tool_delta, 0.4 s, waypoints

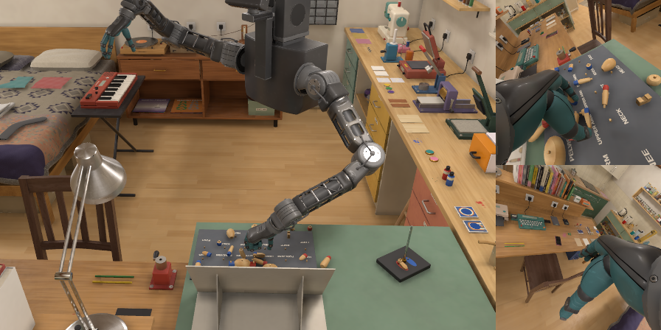R -511 576 1813, 0 100 0, -72 0 -69, 96, tips 15 -12 123, 21 106 124, 4 106 125, -13 107 122. L 38 1127 1271, 6 98 17, 100 -6 -1, 39, tips 15 -10 124, 15 -84 125, 6 -44 74, -10 -40 66. Base. Camera 1186, 0 52 85, 100 0 0

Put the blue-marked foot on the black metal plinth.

R500500500t500500500 L497496516501507525499t500500500i501500501m500500500r500500500 B500500500
